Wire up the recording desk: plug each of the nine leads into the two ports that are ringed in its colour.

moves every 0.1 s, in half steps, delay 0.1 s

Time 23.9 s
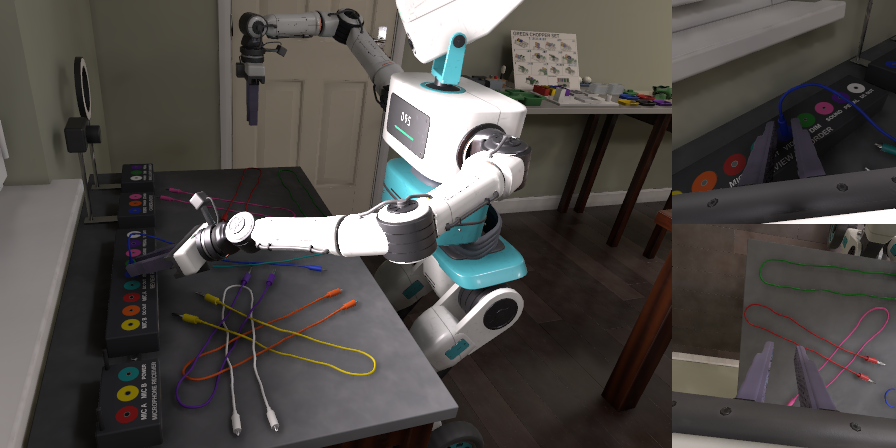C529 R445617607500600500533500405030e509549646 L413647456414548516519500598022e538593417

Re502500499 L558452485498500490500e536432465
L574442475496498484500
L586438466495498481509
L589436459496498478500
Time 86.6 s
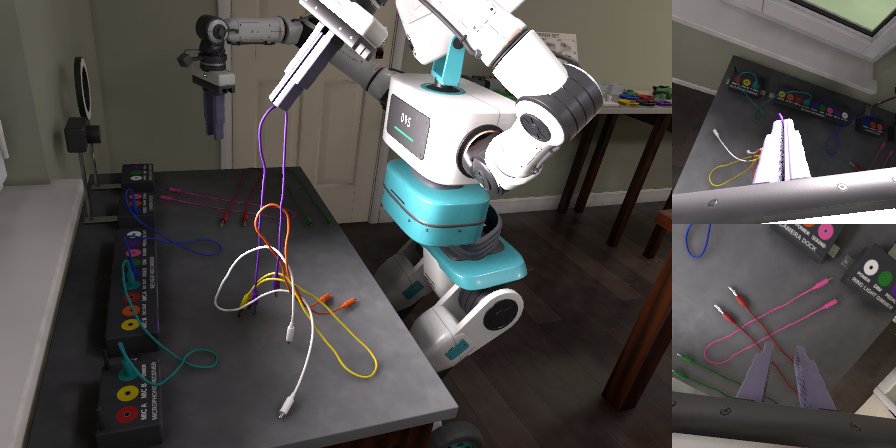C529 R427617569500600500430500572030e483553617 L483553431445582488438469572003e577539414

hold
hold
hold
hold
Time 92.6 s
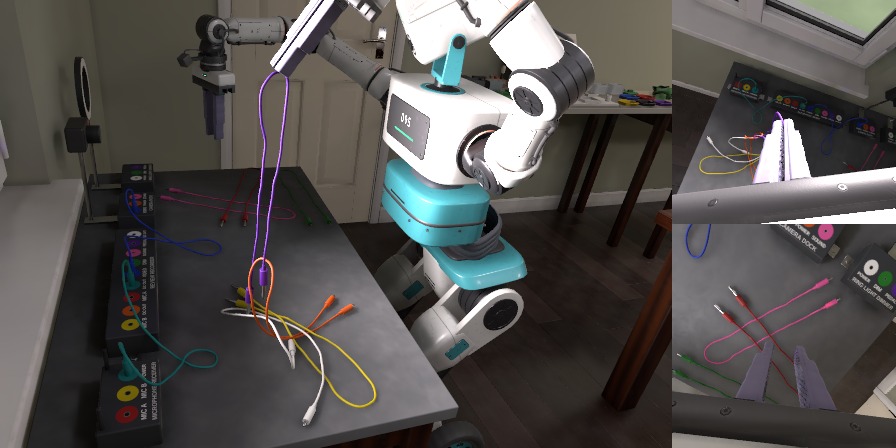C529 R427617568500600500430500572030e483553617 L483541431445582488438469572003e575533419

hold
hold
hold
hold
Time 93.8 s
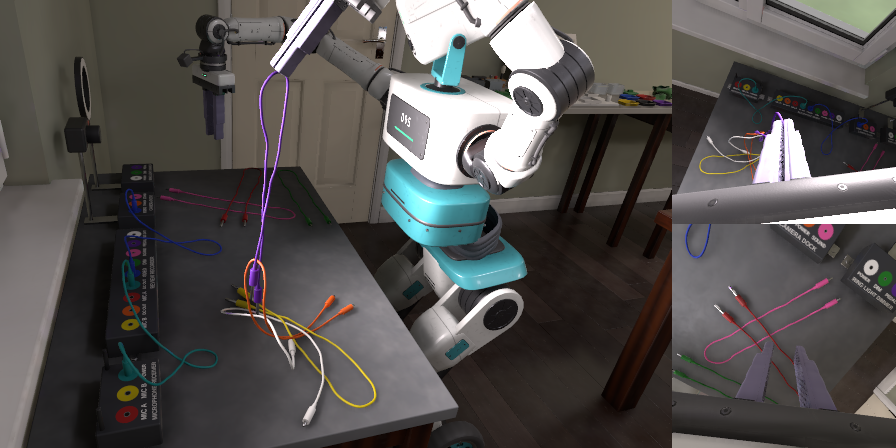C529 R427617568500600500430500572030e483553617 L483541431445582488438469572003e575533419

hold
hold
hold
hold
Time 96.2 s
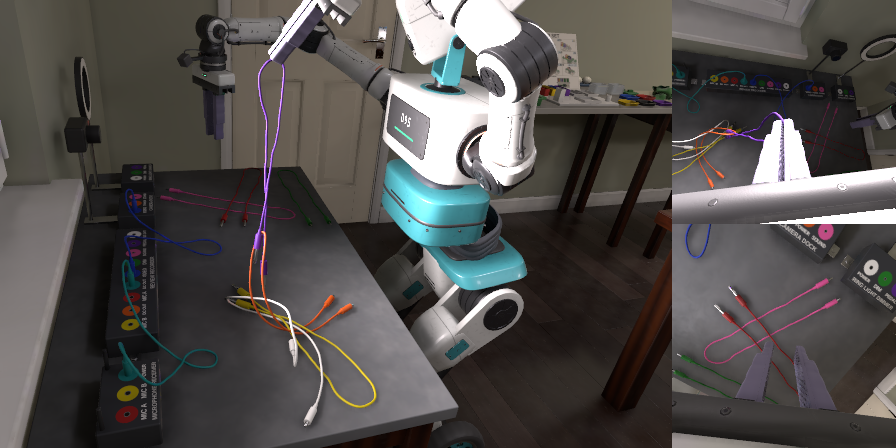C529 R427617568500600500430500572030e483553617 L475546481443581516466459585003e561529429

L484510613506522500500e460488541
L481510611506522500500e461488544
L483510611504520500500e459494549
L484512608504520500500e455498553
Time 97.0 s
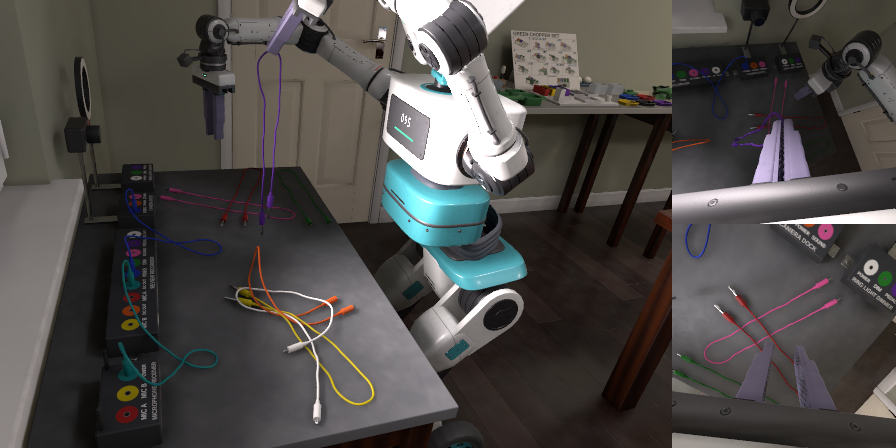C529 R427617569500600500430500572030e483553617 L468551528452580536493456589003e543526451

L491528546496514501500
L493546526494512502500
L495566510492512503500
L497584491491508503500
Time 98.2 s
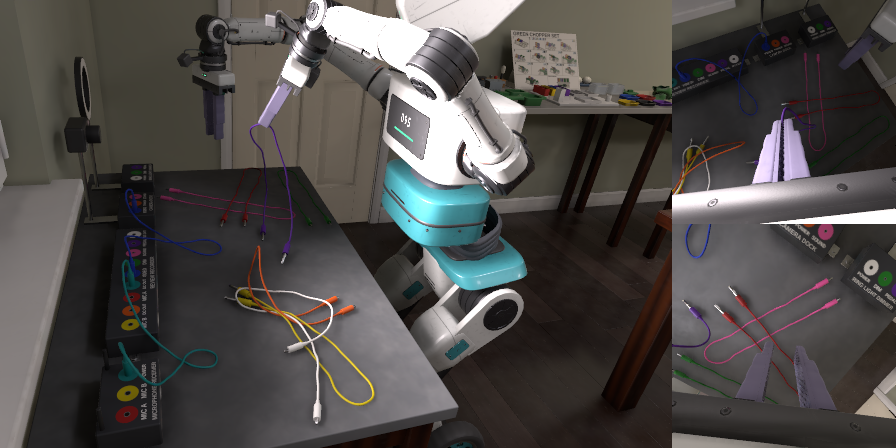C529 R427617568500600500430500572030e483553617 L467589507456588519503480598003e545536434

L508522382482492498500
L508526382482490496500
L507532387482492492500e528512466
L507548391484494487500e519518470
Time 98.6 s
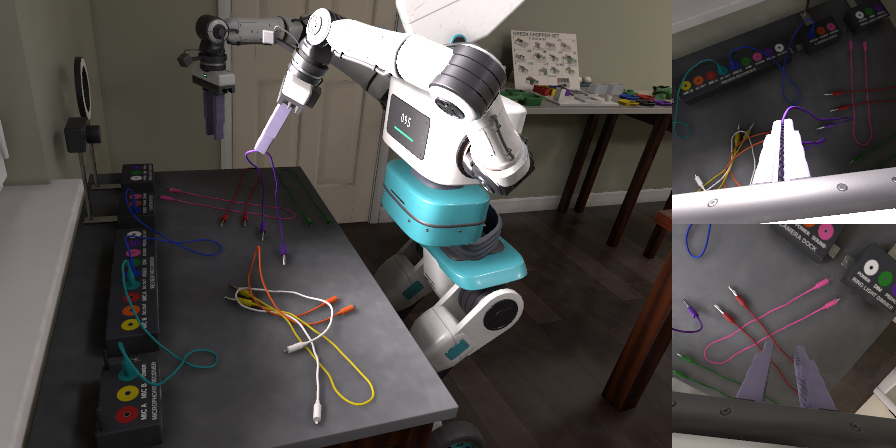C529 R427617568500600500430500572030e483553617 L469594481457590505496493600003e552539424

L506562395487494483500e509526471
L506578400490494478500
L506588406493496475500
L504594413497498474500
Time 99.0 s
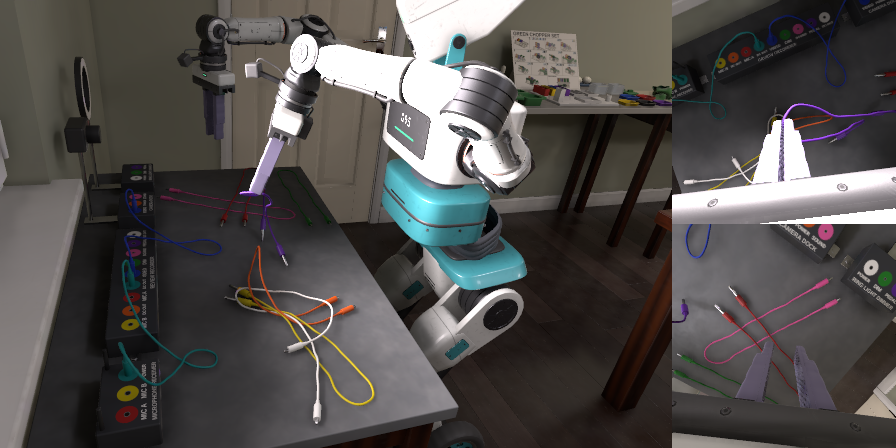C529 R427617568500600500430500572030e483553617 L471609458471596496492502600003e552547418

L506598417499500475500
L505602421502500476500
L505604426504500477500
L505604432504500482500e482548492
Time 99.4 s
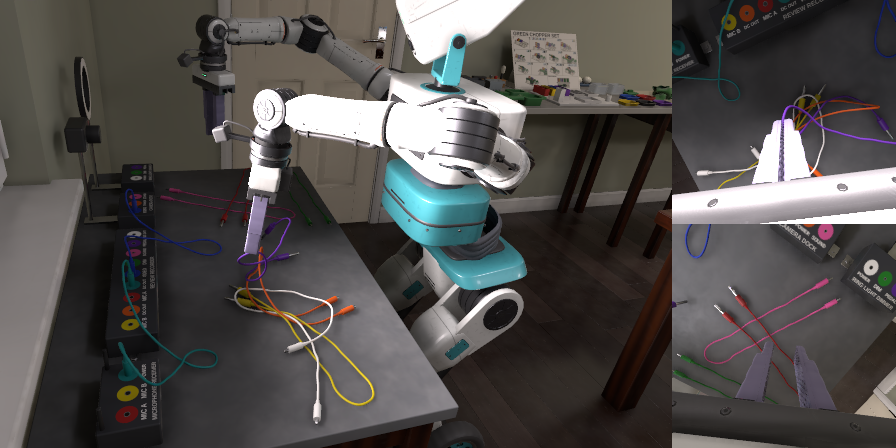C529 R427617568500600500430500572030e483553617 L472632440491600497492503600003e547559415

L504602437504500488500e486546492
L503590445504500494500
L502576454501500497523
L502552470
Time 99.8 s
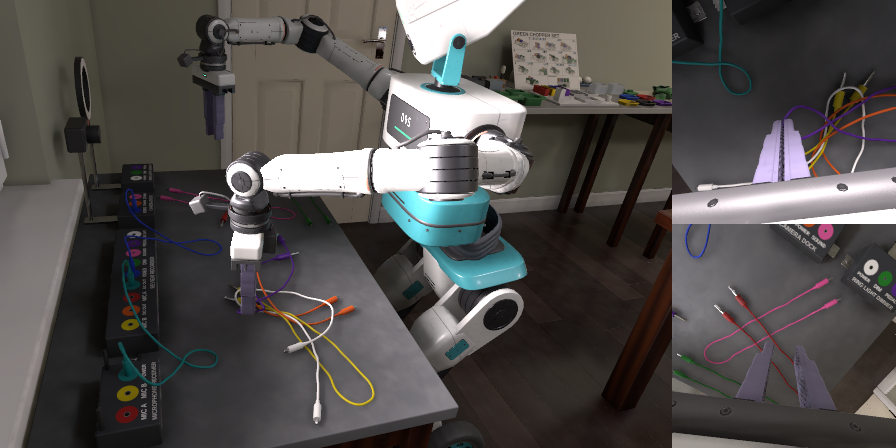C529 R427617568500600500430500572030e483553617 L473653427500600500492500600003e545569413

L500532483
L501514491
hold
L500500500
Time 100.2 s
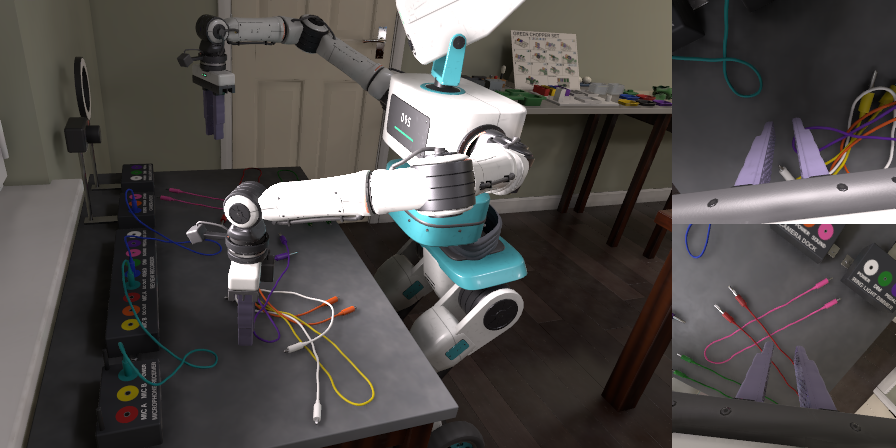C529 R427617568500600500430500572030e483553617 L474659423500600500493500600026e545571412

hold
hold
hold
hold
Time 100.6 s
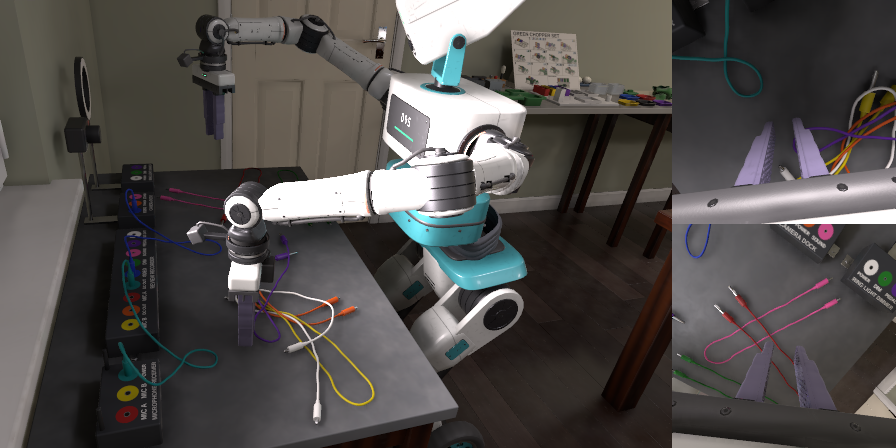C529 R427617568500600500430500572030e483553617 L474659423500600500492500600026e545571412

L498482501500500500504
L499462503
L501442508499500498500
L504434522500496496500
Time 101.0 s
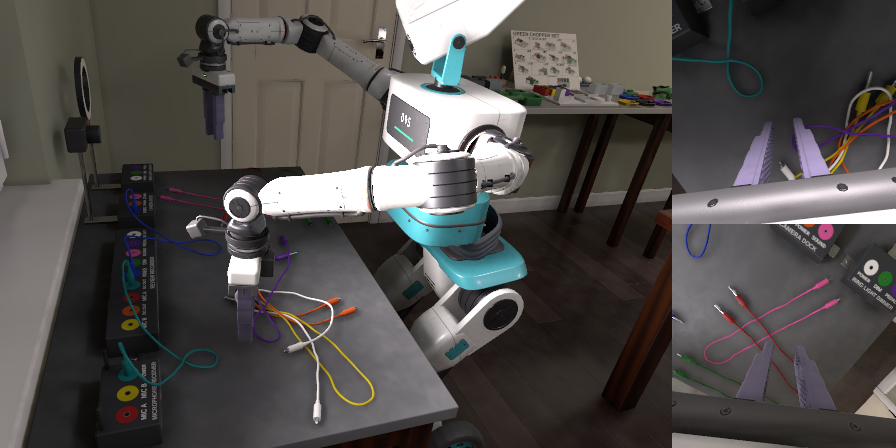C529 R427617568500600500430500572030e483553617 L474654424500600500492500600030e546568413

L506438557501490487500
L510452592502484478500
L511466611505480473500e442478557
L513478617507478472500
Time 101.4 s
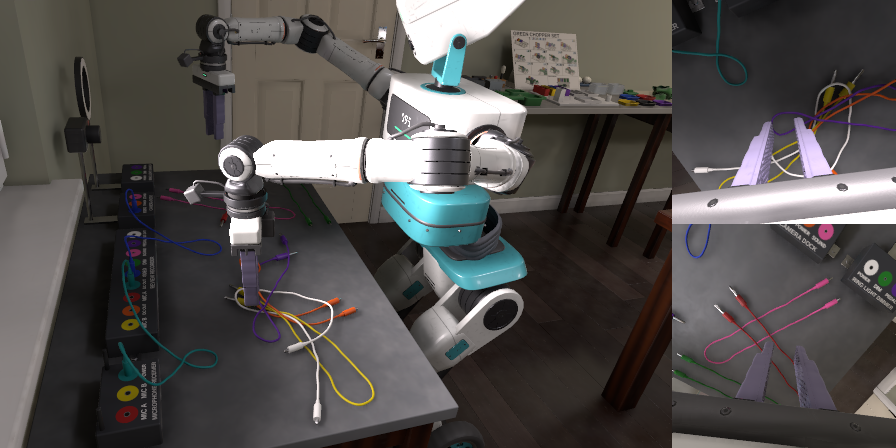C529 R427617569500600500430500572030e483553617 L475641439511599502483500599030e538562421

L514488619507476472500
L513496621509476471500
L513504621509478473500
L513508621511478472500
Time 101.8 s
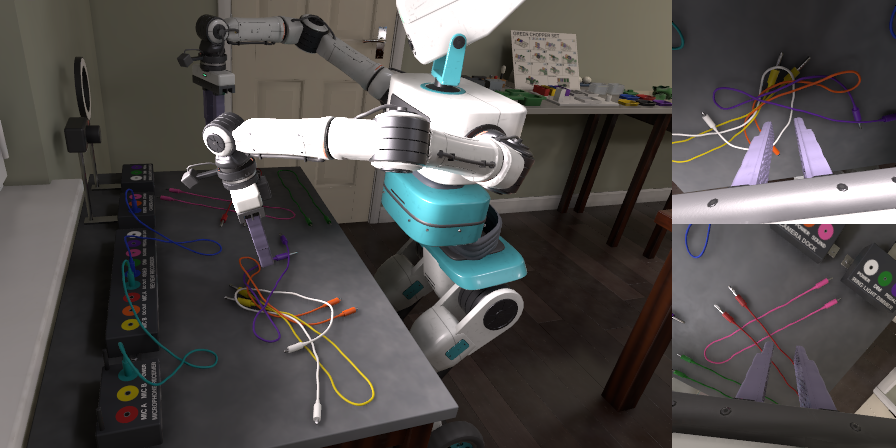C529 R427617568500600500430500572030e483553617 L478639465531594511466500594030e525565435

L514518619512478474500
L512526615513478476500
L510536596510482481500
L507542572508488486500
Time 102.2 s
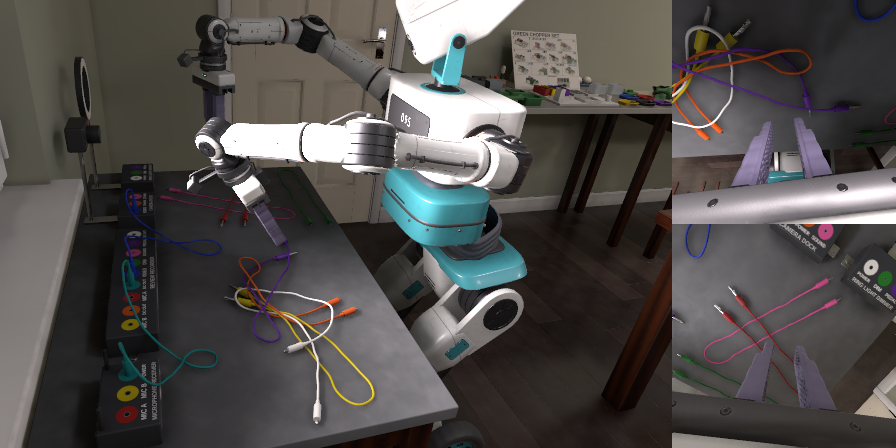C529 R427617569500600500430500572030e483553617 L480644491546585525451501587030e517574447

L505538543506494493500
L501532521504496499500
L500518506
hold
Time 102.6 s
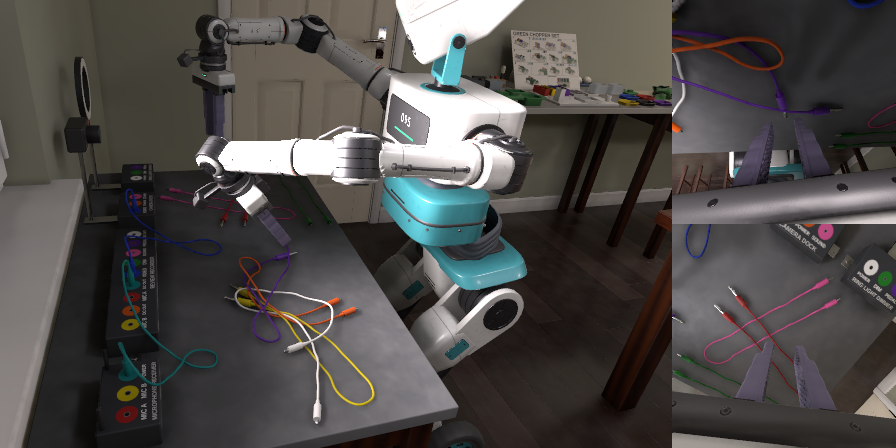C529 R427617568500600500430500572030e483553617 L481651500549582530447500585030e515579449

hold
L500518500500498500490e501500502
L502538499500496500500e498512501
L502544499500496500500
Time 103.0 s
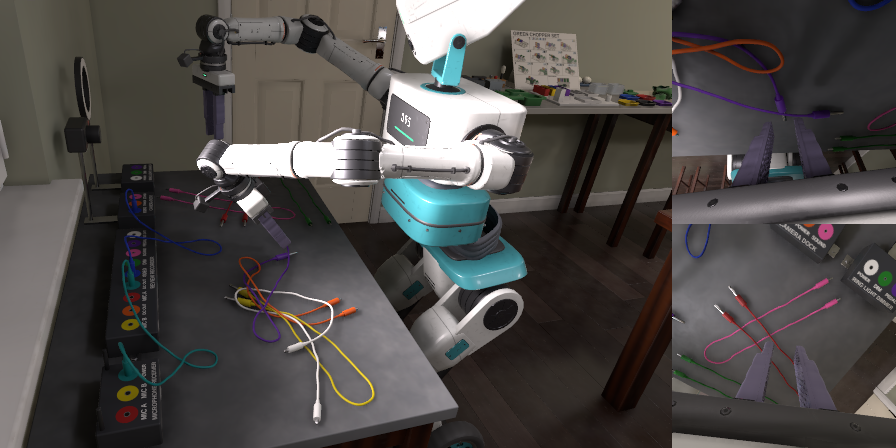C529 R427617569500600500430500572030e483553617 L481654500548582531446500584030e515580449

L502540499
L500532500
L500520500
L500510500
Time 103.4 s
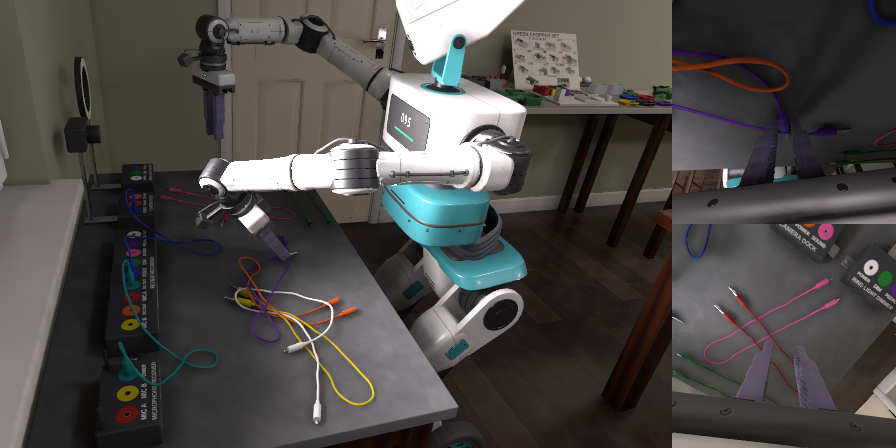C529 R427617568500600500430500572030e483553617 L482662500548582532445500583020e515584450

hold
hold
L500502500500498500480
hold
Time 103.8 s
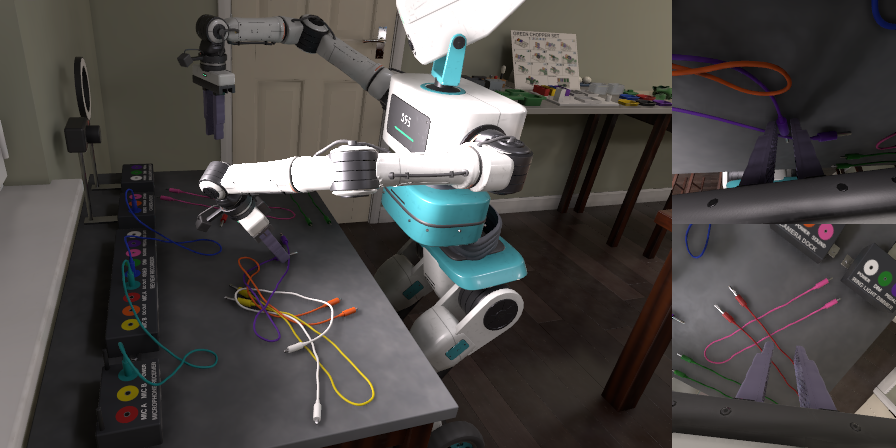C529 R427617568500600500430500572030e483553617 L482663500548582532445500583020e515584450

hold
hold
hold
hold
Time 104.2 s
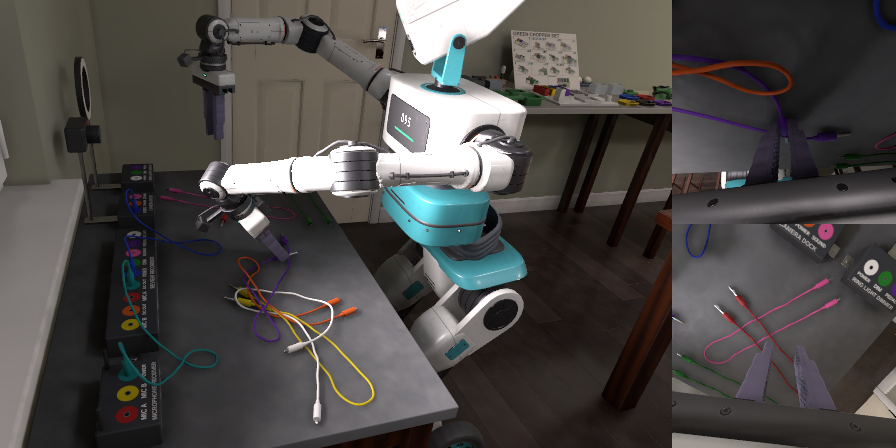C529 R427617569500600500430500572030e483553617 L482663500548582532444500583013e515584449

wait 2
L500482500
L497460499498502501500
L488438496498504505500
L475424494493506511500
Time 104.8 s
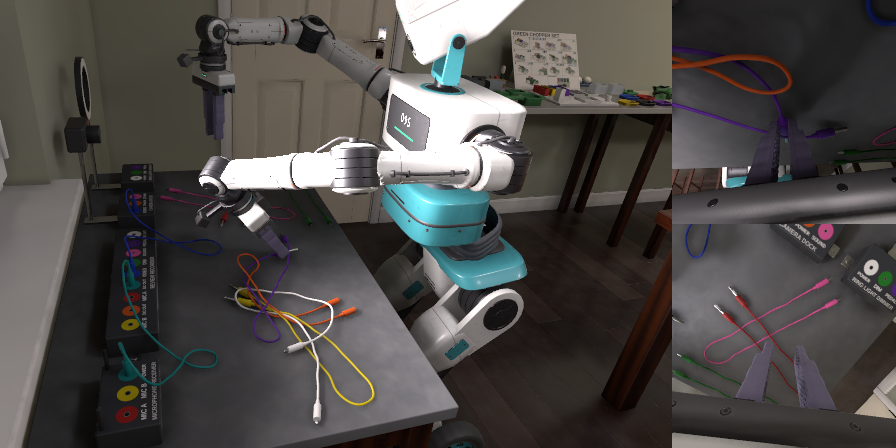C529 R427617568500600500430500572030e483553617 L481657499547583531445500584013e515579449

L447414490486514524500
L421414489480522537500
L407426485477526547500
L402440483476528551500
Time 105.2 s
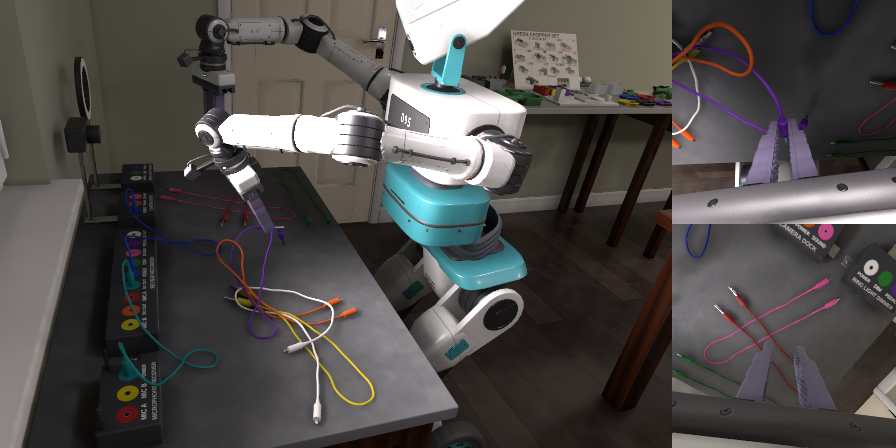C529 R427617569500600500430500572030e483553617 L468639497531594515456500590013e515565457

L401454481480528554500
L400464484483528557500
L399472482486528561500
L399478482488528560500e522466473
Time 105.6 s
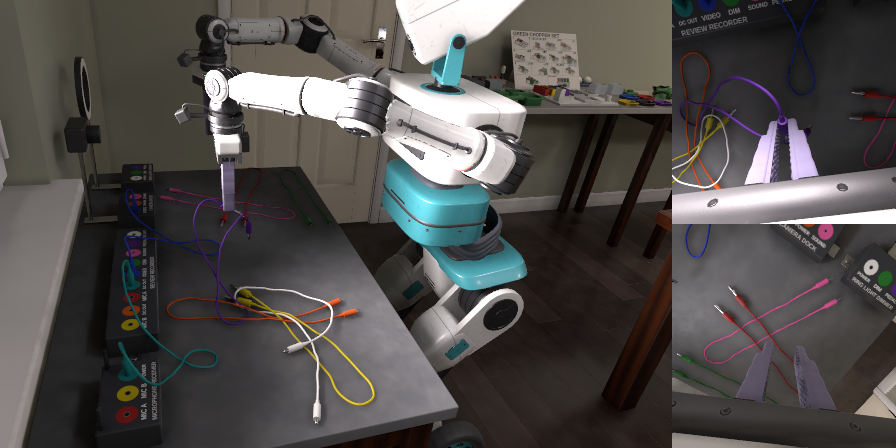C529 R427617568500600500430500572030e483553617 L446629493490599498477500597013e518556457

L398486482492530560500e519478465
L398492482496530559500e516494458
L397500480501528559500
L397510480502528559500
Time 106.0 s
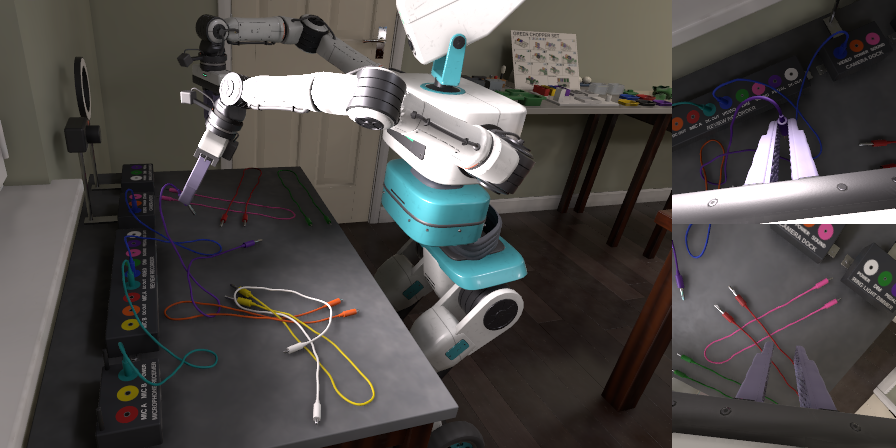C529 R427617568500600500430500572030e483553617 L423626489447585499499501600013e522554450

L403526485507526553500
L415540489508522544500e487576471
L442552492506514528500e487578481
L468556493503506514500e486562497
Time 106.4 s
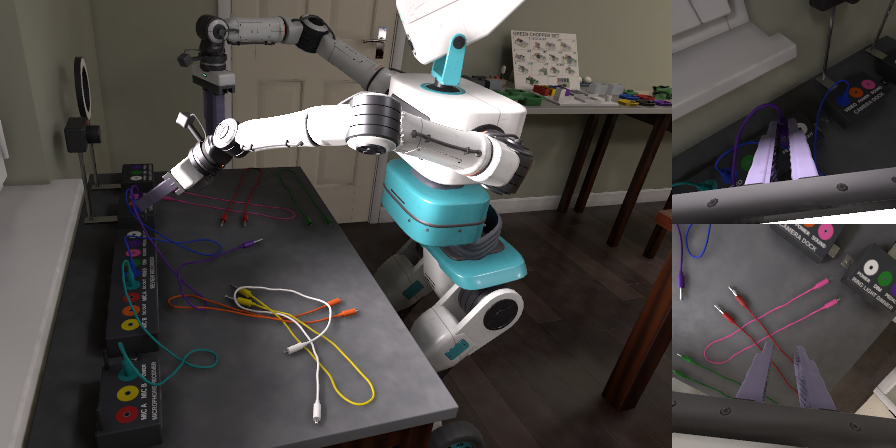C529 R427617568500600500430500572030e483553617 L403632486422561513517500599013e519568444

L484544497e491540503
L495532498e495522504
L499516498
L500506500
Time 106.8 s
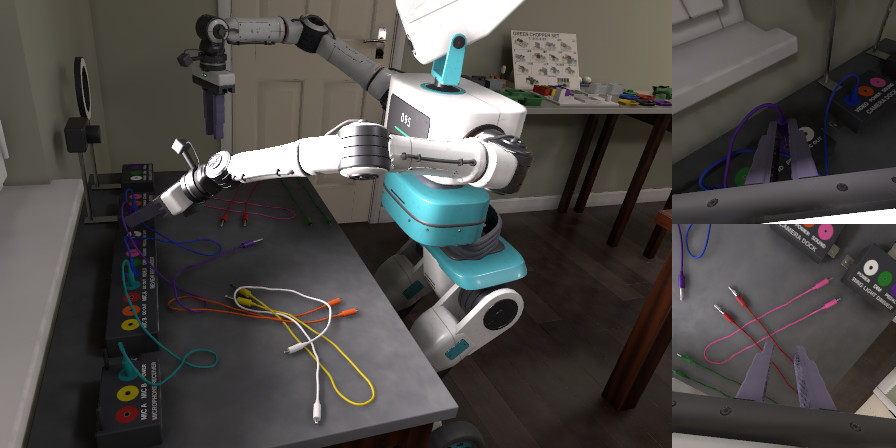C529 R427617569500600500430500572030e483553617 L400640485420557515519500598013e518574445

L500502500500500500500
hold
L500500500
hold
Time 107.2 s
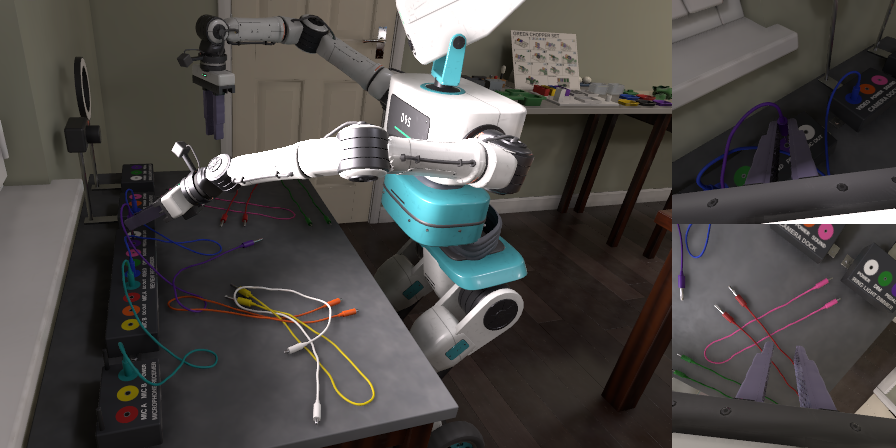C529 R427617568500600500430500572030e483553617 L400640485420557515519500598013e518574445

L500506500
L500512500
L500516500
L502518499
L502518499
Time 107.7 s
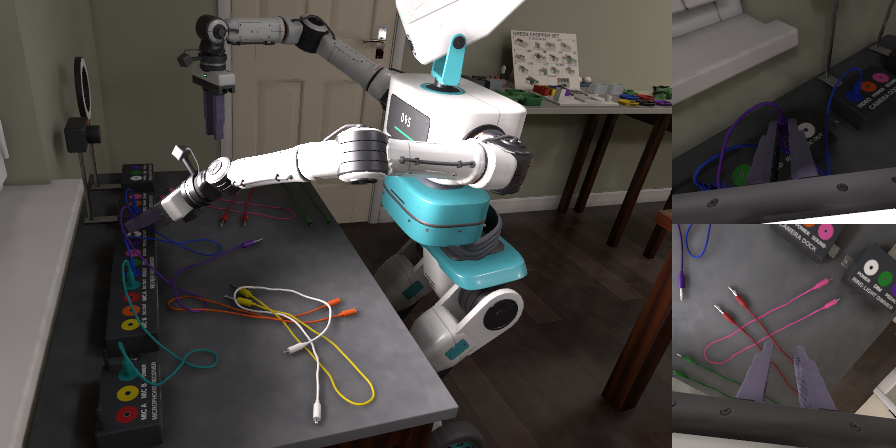C529 R427617568500600500430500572030e483553617 L400643485420557515519500598013e517576445

L504520500
L503522501
hold
hold
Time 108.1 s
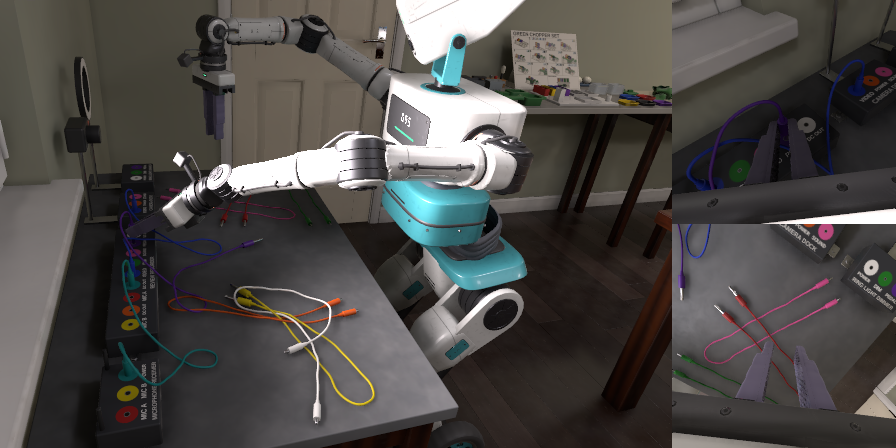C529 R427617568500600500430500572030e483553617 L400646485419557515518500598013e517578445

hold
L503522501
L503542501
L503554501
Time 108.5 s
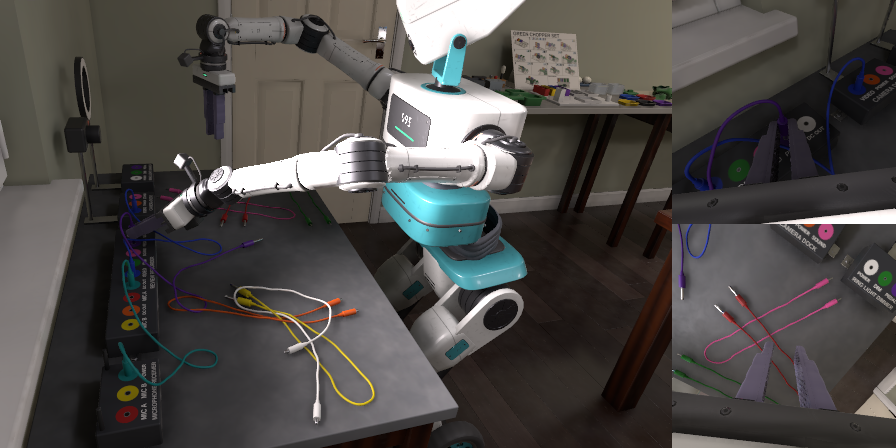C529 R427617569500600500430500572030e483553617 L400648485419556515519501598013e517581444

L504558500
L504558500
L504542500
Re499500498 L503520501e494486513
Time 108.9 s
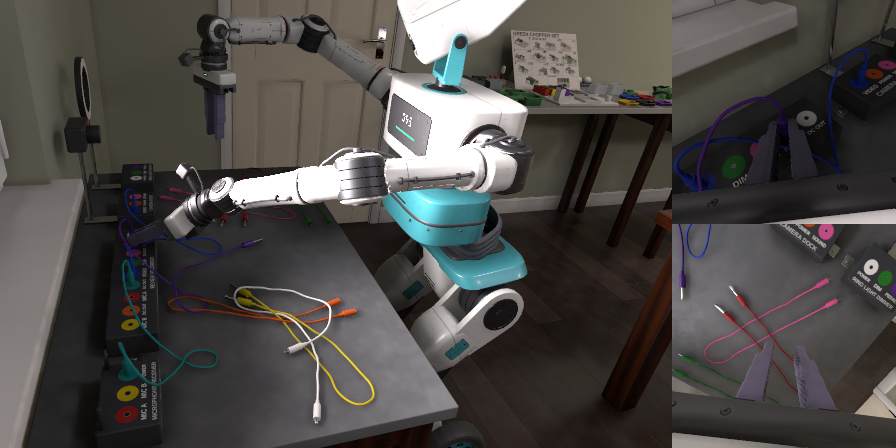C529 R427616569500600500430500572030e483553617 L400651485418555516519500598013e517585444

L501502502e495472515
L501492502e494472513
L499488503e498482507
L499492503e499496503
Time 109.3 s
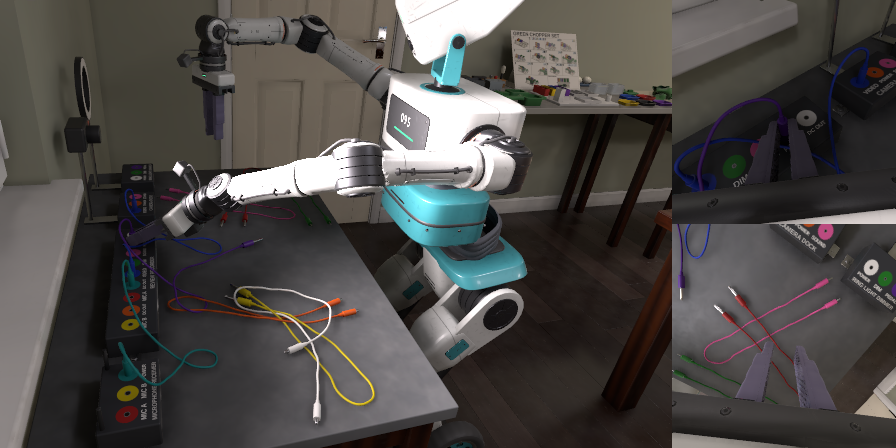C529 R426617568500600500430500572030e483553617 L400651485420558515518500598013e517581445

L499496503
L499498503
hold
hold
L499498503501500502510
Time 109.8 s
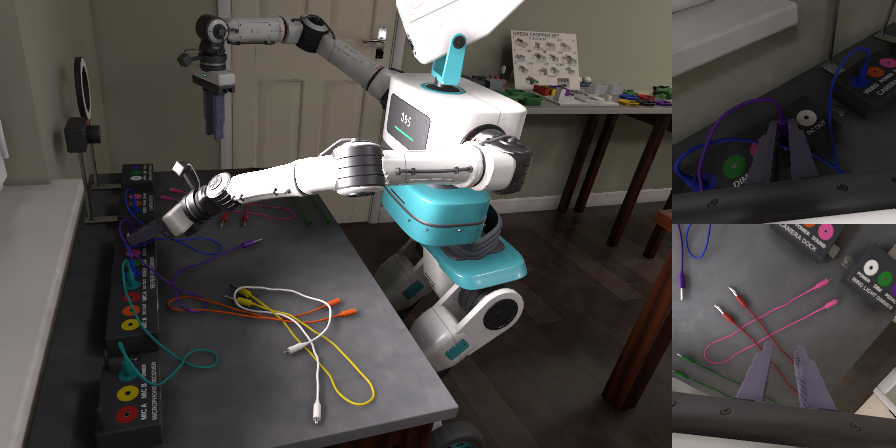C529 R427617568500600500430500572030e483553617 L400651485420558515518500598013e517581445

L499498503501500502508
hold
hold
hold
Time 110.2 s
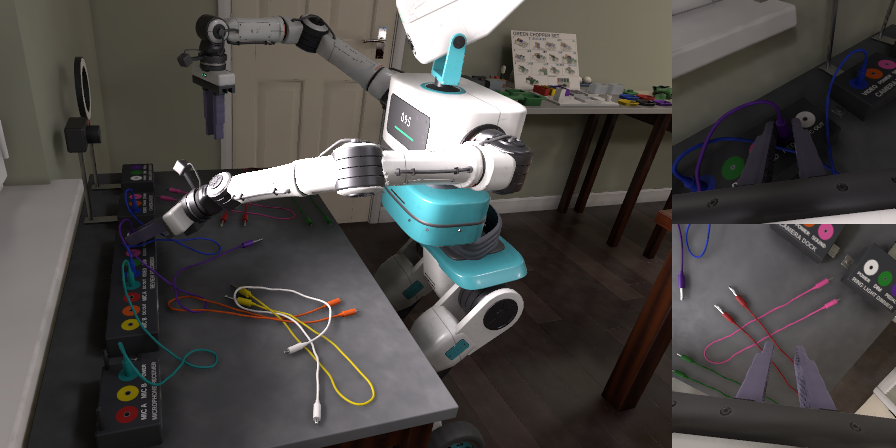C529 R427617569500600500430500572030e483553617 L400650485419557515518500598021e517582445

hold
R505502492501500497500 L508494497
R513508478 L519482495499500498500
R521514458505500496500 L533466492500500494500e516454475
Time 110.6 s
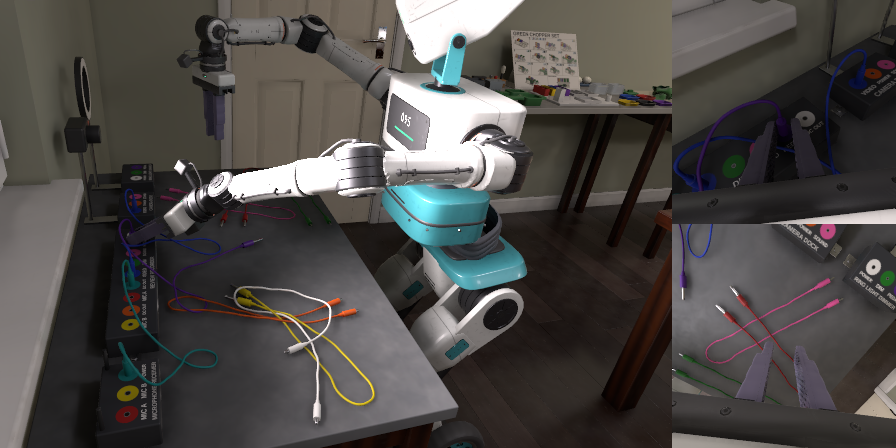C529 R428618566501600501430500572030e483553616 L402649485420558515518500598021e518580443

R530518442508500493500 L549452488499500492500e524436468
R539526426509500490500 L564442478498500490500e536424459
R547532412509498490500 L578434469497500486500e548412457
R552538404511498490500 L586432462496498482509
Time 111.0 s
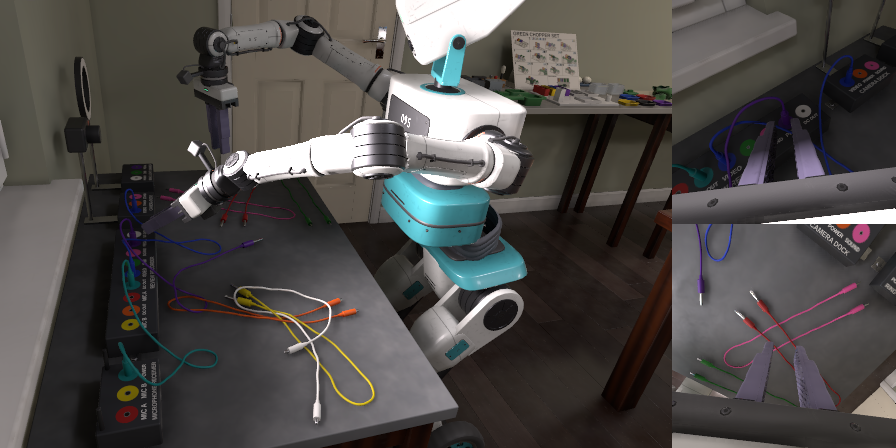C529 R436623550508599508430500571030e479553602 L415636480424563514518500598021e526564434

R551540402512500487500 L590434456497498480500
R550544405510500488500 L590440450496498478500
R550548405510498488500 L591442445496496478500
R549552407511498490500 L594446442497496475500
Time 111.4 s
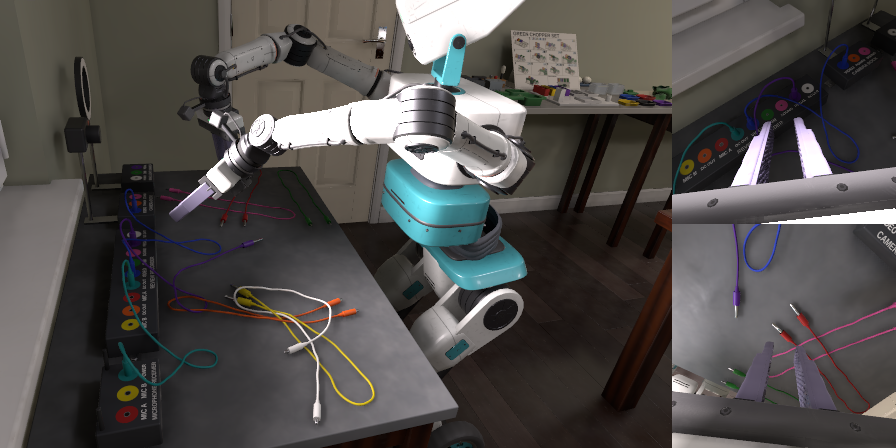C529 R448633529517597517429500571030e476559580 L435622470434574510516500599030e541550425

R548558410509500490500 L594452436497496474500
R541560421507500491500 L595458433497496474500
R533560439506500493500 L596466431497496474500e569486468
R522554460503500497500 L590482433497496475500
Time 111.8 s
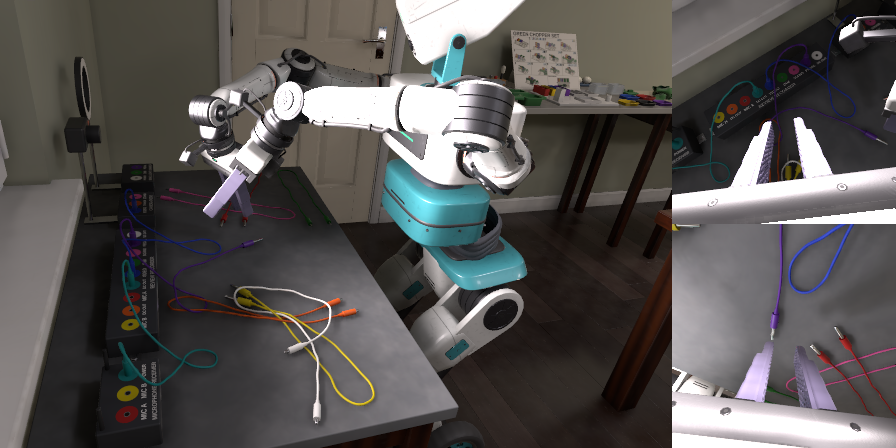C529 R457646512524594524429500571030e479570559 L456612455448585507512500599030e557546416

R511544479 L578504439497496480500
R503528490 L554522457496498484500
R499512498500500500500 L528530477
L511526490
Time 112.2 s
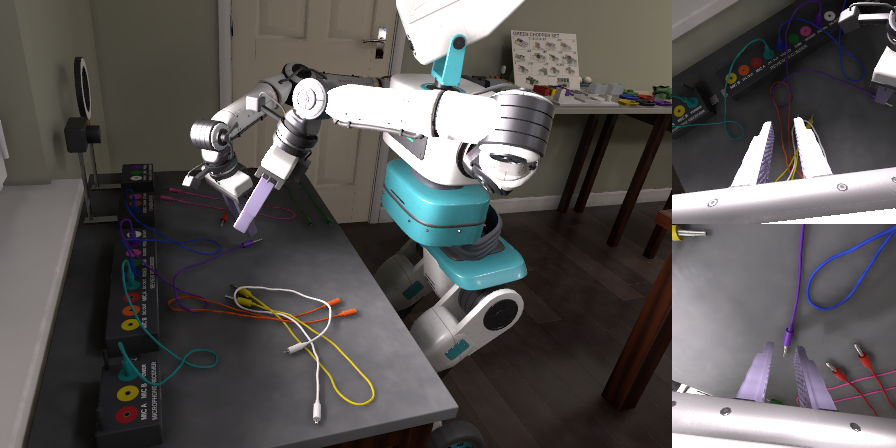C529 R459652509524594525429500571030e480575555 L469615446457590505511500599030e565548411

L503514497499498498500
hold
hold
hold
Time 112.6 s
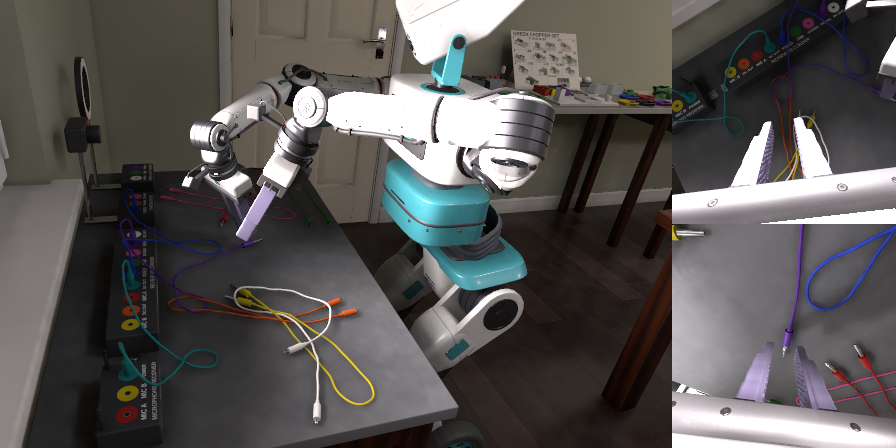C529 R458652509524594525429500571030e480575556 L469617446458591504510501599030e565549411

R499518503500502500500
R498536507500506500500
R498544507500506500500 L500500500
R499540503
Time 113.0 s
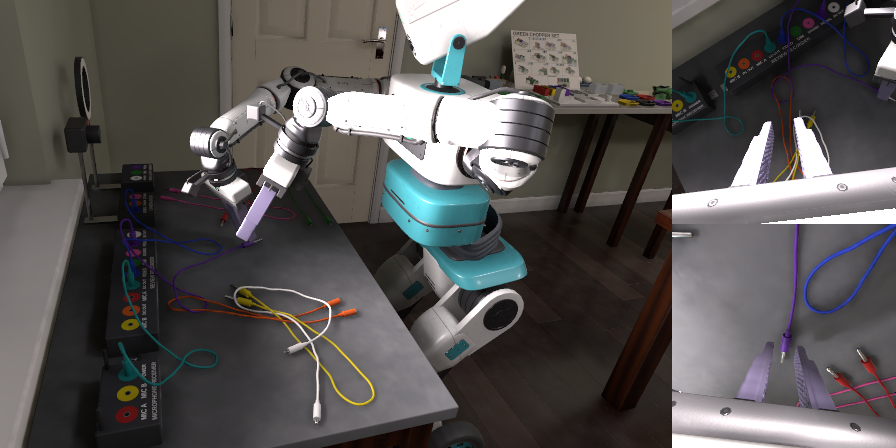C529 R458659510525594524431500573030e479578556 L469617446458591504510501599030e565549411

R500532500500502500500
R500520500
hold
hold
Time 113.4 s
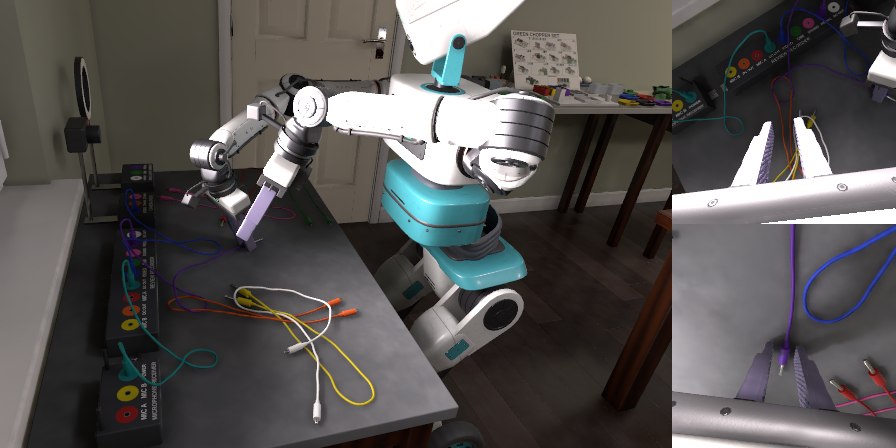C529 R458663510526594524432500573030e479581556 L469617446458591504510501599030e565549411

R500502500498500501470
hold
hold
hold
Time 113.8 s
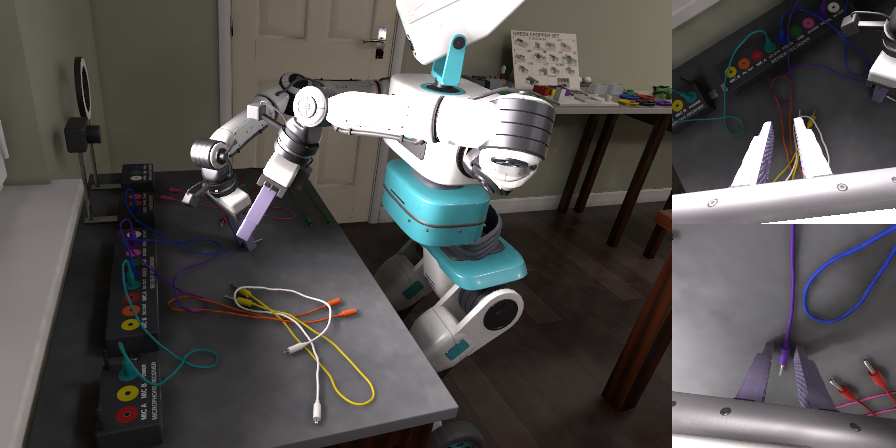C529 R458663510525594523432500573013e479581556 L469617446458591504510501599030e565549411

hold
hold
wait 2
R500484500
R498462501
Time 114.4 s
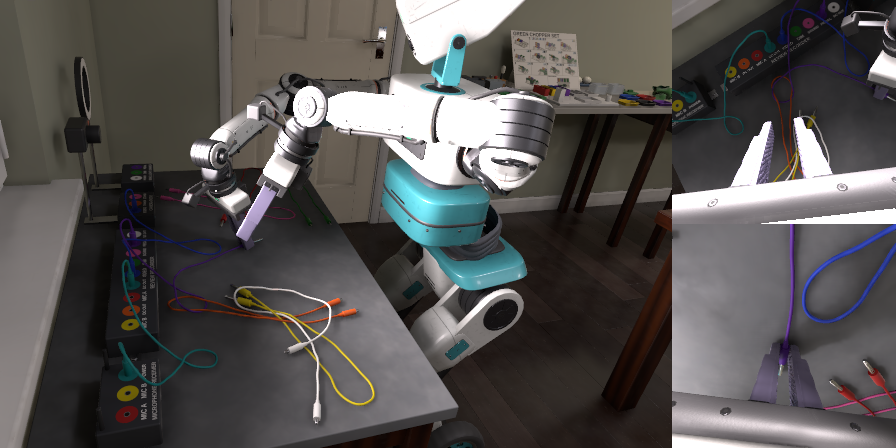C529 R458662510525594523432500573013e479580557 L469617446458591504510501599030e565549411

R486440509499500503500e499456515
R474428522494500507500
R453422541487500516500
R434424558480502522500
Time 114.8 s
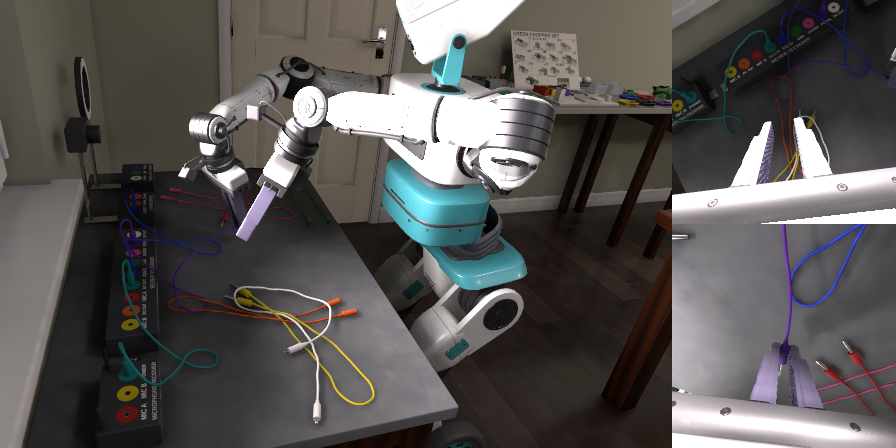C529 R452647515519597518432499573013e477567566 L469617445458591504510500599030e565548411

R423434569474502527500
R416446572471502530500
R411454576471502532500
R409460578472502534500
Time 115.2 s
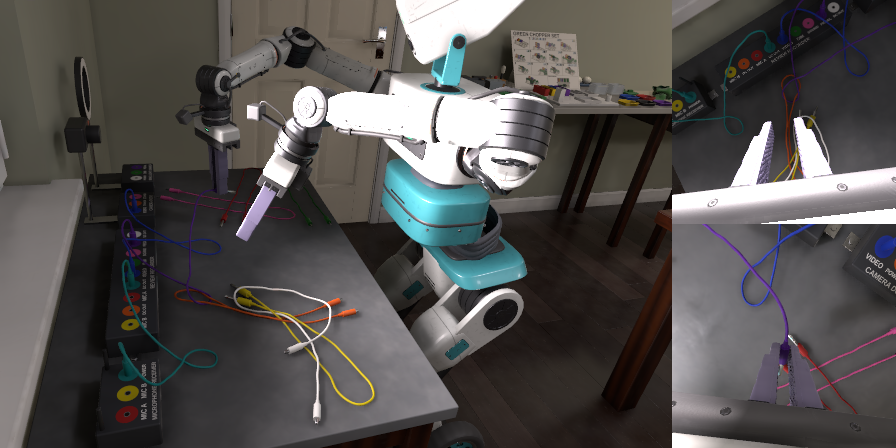C529 R434634531496600496433500574013e477557596 L469617446458591504510500599030e565548411

R408468579470502534500e527498626
R406472580468502535500e534510620
R405476582469502537500
R403480583469502537500
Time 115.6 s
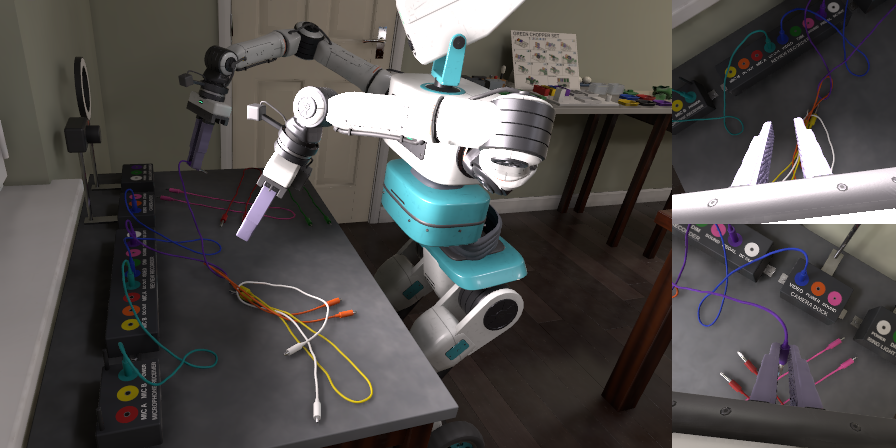C529 R413628549470592473434500575013e483560622 L469617446458591504510500599030e565549411

R402484581469502537500
R404490580469502537500
R404496580467502538500
R403500578469504537500
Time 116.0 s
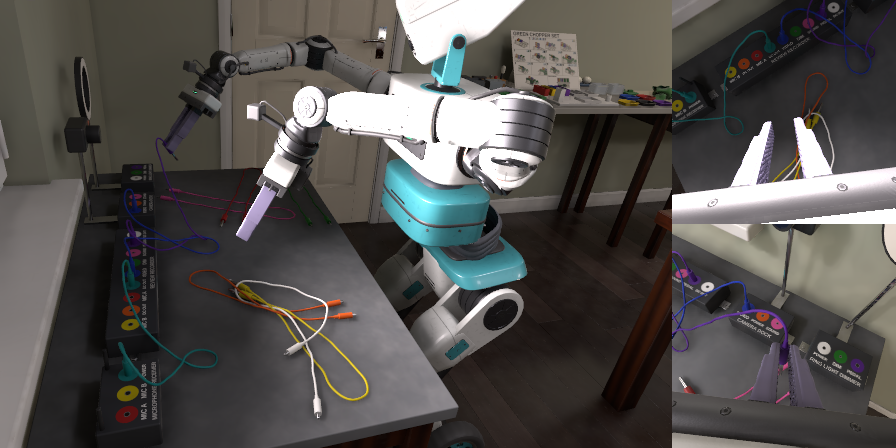C529 R391626566447571454435501576013e490572639 L469617446458591504510500599030e565549411

R406504575471504536500
R411510571472502534500
R416522567477502530500
R426534559480502527500
